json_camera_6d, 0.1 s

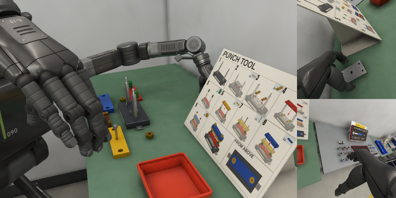R -106 34 329, 7 91 40, 87 14 -47, 96, tips 15 -12 123, 21 106 124, 4 106 125, -13 107 122, -28 104 102. L 244 -1 1047, 7 91 40, -48 -32 82, 67, tips 15 -6 124, 24 -88 125, 6 -88 126, -10 -40 66, -22 -39 60. Base. Camera 483, -7 -91 -40
{"right": {"position": [-0.106, 0.034, 0.329], "rotation": [0.482, -0.385, 0.787, 0.873, 0.138, -0.468], "gripper": 0.096, "thumb": [0.015, -0.012, 0.123], "index": [0.021, 0.106, 0.124], "middle": [0.004, 0.106, 0.125], "ring": [-0.013, 0.107, 0.122], "little": [-0.028, 0.104, 0.102]}, "left": {"position": [0.244, -0.001, 1.047], "rotation": [-0.876, 0.250, -0.412, -0.477, -0.317, 0.820], "gripper": 0.067, "thumb": [0.015, -0.006, 0.124], "index": [0.024, -0.088, 0.125], "middle": [0.006, -0.088, 0.126], "ring": [-0.010, -0.040, 0.066], "little": [-0.022, -0.039, 0.060]}, "base": [0.000, 0.000, 0.000]}

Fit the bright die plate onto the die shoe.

{"right": {"position": [-0.106, 0.034, 0.329], "rotation": [0.482, -0.385, 0.787, 0.873, 0.138, -0.468], "gripper": 0.096, "thumb": [0.015, -0.012, 0.123], "index": [0.021, 0.106, 0.124], "middle": [0.004, 0.106, 0.125], "ring": [-0.013, 0.107, 0.122], "little": [-0.028, 0.104, 0.102]}, "left": {"position": [0.245, 0.006, 1.049], "rotation": [-0.884, 0.244, -0.398, -0.461, -0.322, 0.827], "gripper": 0.067, "thumb": [0.015, -0.005, 0.124], "index": [0.024, -0.088, 0.125], "middle": [0.006, -0.088, 0.125], "ring": [-0.010, -0.040, 0.066], "little": [-0.022, -0.039, 0.060]}, "base": [0.000, 0.000, 0.000]}
